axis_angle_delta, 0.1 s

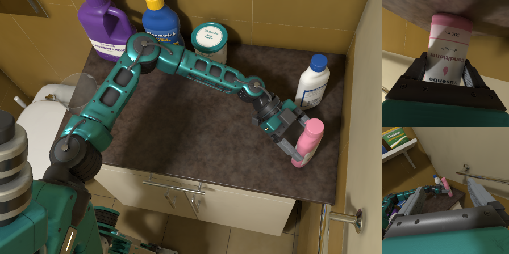R 393 -8 382, 52 85 -7, 82 -52 -24, 94. L 553 430 85, 79 -46 -41, 51 86 0, 75. Camera 463 -1 1045, -21 40 -89, 97 22 -13

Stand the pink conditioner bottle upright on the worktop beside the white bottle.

right position: 0.0 0.0 0.0
left position: -0.2 -0.1 -0.1; rotation: 0.45 -0.02 -0.89 0.2; gripper: 6.7
